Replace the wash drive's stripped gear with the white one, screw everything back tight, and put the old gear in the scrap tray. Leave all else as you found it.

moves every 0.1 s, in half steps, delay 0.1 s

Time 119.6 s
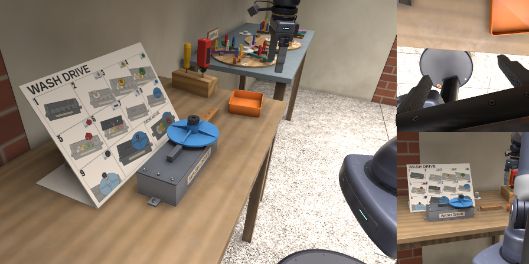C531 R559565462500600500503500600110e613477404

hold
B503497496
B509488484
B517476469
B524466455
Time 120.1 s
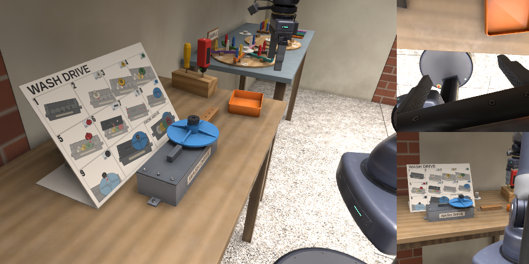C531 R560565471500600500508500600110e610477411

B529458445
B532454439
B533451436
B532453438
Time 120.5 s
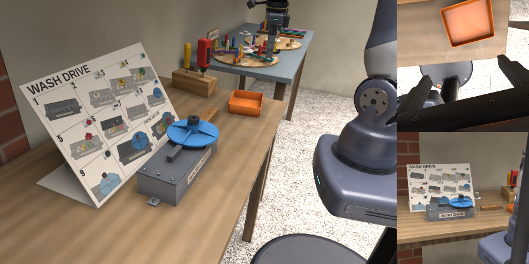C531 R564565506500600500526500597110e603477437

B529459445
B523467455
B516477469
B508489485
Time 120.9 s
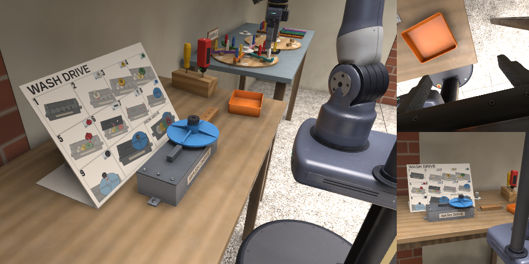C531 R572565532500600500539500592110e601477458

hold
hold
hold
hold
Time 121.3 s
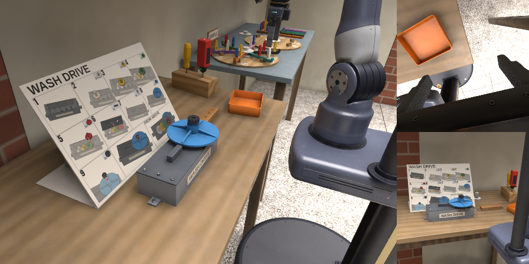C531 R572565532500600500539500592110e601477458

hold
R489502483500506500500
R476506463500512500500
R465508446500516500500
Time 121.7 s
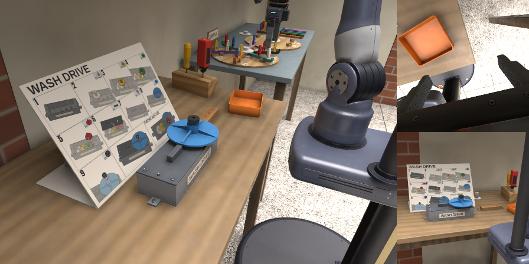C531 R570566528500600500543500590110e601476456

R457510434500520500500
R448512419500524500500
R439514405500528500500
R433514398500532502500
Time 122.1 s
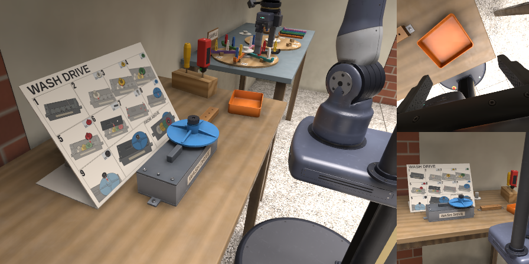C531 R558569511500600501559499581110e602475448

R431516398500532502500
R431516396498532502500
R431516396498532502500
R431516398498532500500
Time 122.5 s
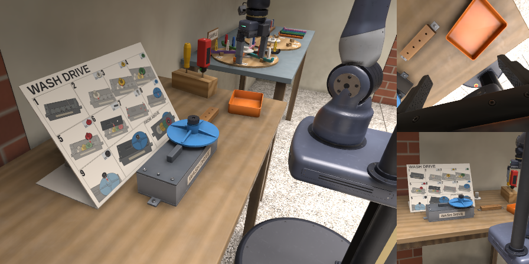C531 R543572488500600501577500564110e602474442

R431516396498534500500
R431516396498534502500
R429516396500532502500
R429516396500532502500
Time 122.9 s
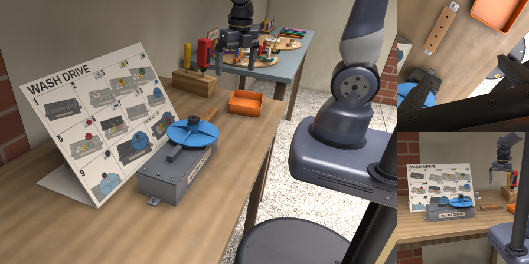C531 R528576466500600501590499543110e597475441

R429518396498532502500
R429516396498534502500
R431516396498532502500
R435516405498530502500
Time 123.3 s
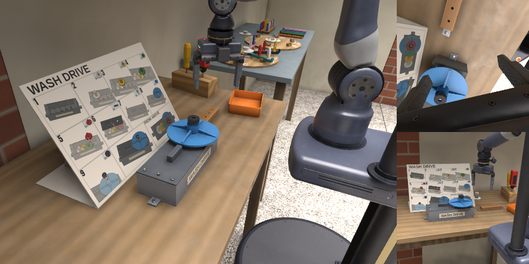C531 R513580443500600501598500519110e585477439

R440514413498528502500
R450512427498522502500
R459508442498518502500
R470506460498514500500
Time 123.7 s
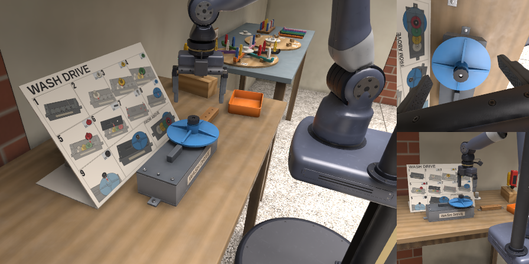C531 R502582426500600500600500501110e575480434

R481504473498510500500
R491502488
hold
R502498500
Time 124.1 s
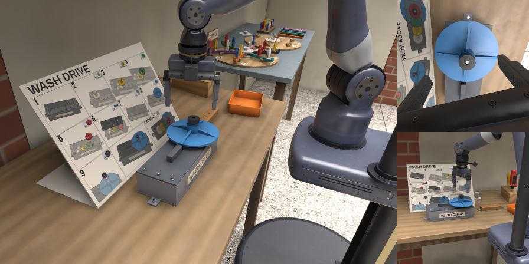C531 R499583422500600500600500497110e572482433

hold
hold
hold
R502498504
R504498504
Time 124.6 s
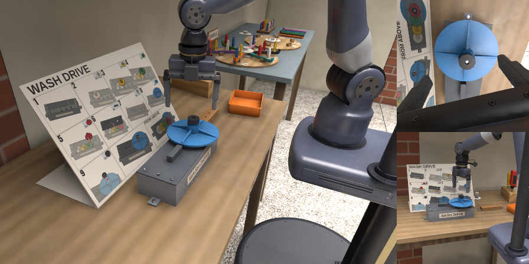C531 R499583422500600500600500497110e572482433

hold
hold
hold
R506514498500500500460
R510532497500500500460
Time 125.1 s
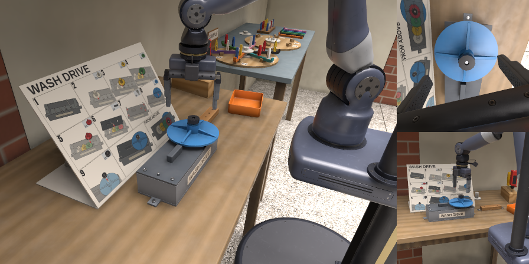C531 R500583423500600500600500497110e572482433

R510540499500500500460
R508540500500500500460
R504534500500500500460
R502522500500500502467
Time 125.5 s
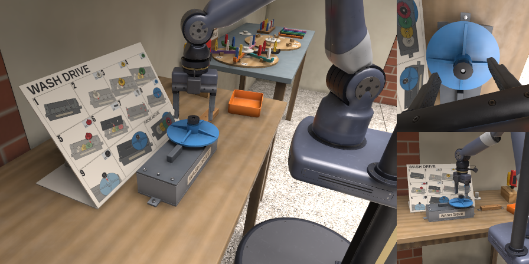C531 R501593422500600500600500497070e568483432

R502512500
R502502502500500500500
hold
hold
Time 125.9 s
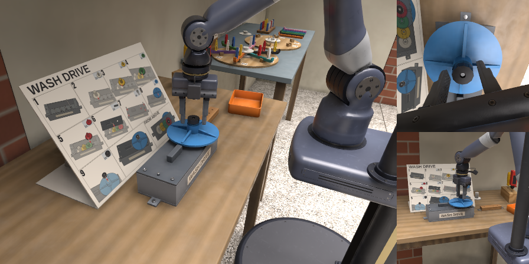C531 R501594422500600500600500497046e568484432

R502498500500500500460
R502498500500500500460
R502498500500500500463
hold
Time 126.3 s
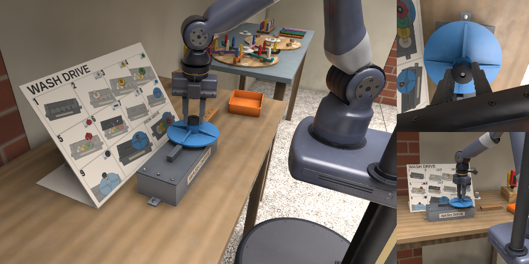C531 R501594422500600500600500497029e568484432

R502500502500494500500
R502500502500458500500
R502498502500418500500
R502498502500400500500
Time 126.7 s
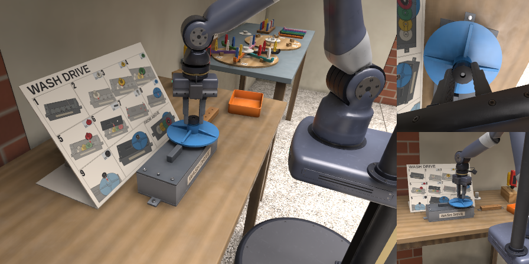C531 R501594422500600500596500527029e568484432

R502498502500398500500
R502498502500398500500
R502498502500400500500
R502498502500400500500
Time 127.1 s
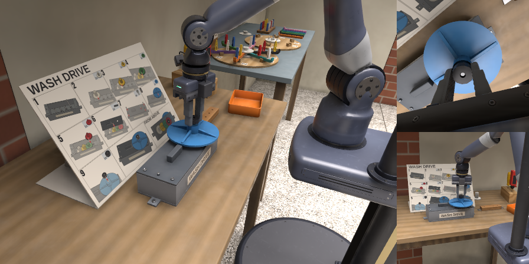C531 R501594422500600500550500587029e568484432

R502498502500398500500
R502498500500398500500
R502498500500400500500
R502498500500398500500
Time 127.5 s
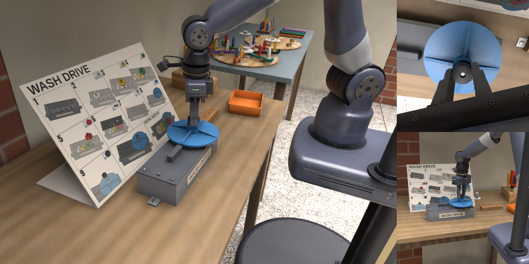C531 R501594422500600500476500597029e568484432

R502498502500398500500
R502498502500400500500
R502498500500400500500
R502498500500398500500
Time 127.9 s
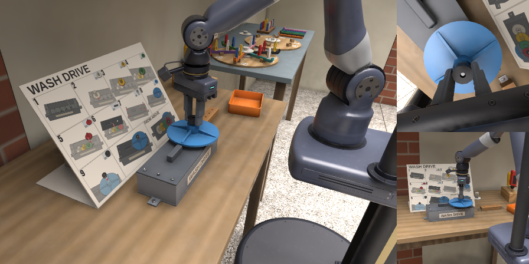C531 R501594422500600500415500553029e568484432

R502498500500398500500
R502498500500400500500
R502498500500400500500
R502498500500400500500
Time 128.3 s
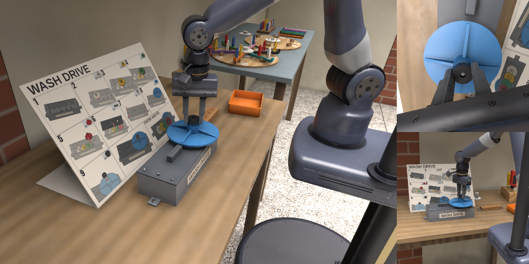C531 R501594422500600500402500479029e568484432

R502498500500398500500
R502498500500398500500
R502498500500398500500
R502498500500398500500
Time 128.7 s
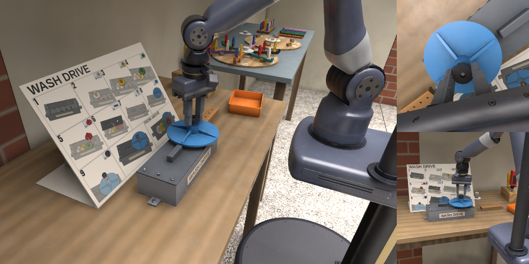C531 R501594422500600500445500417029e568484432

R502498500500406500500
R502498500500442500500
R502498500500480500500
hold
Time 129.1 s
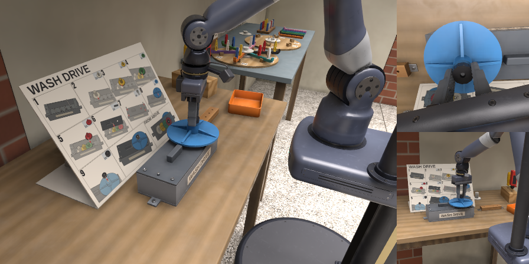C531 R501594422500600500487500401029e568484432

hold
R502498500500502500510
hold
hold
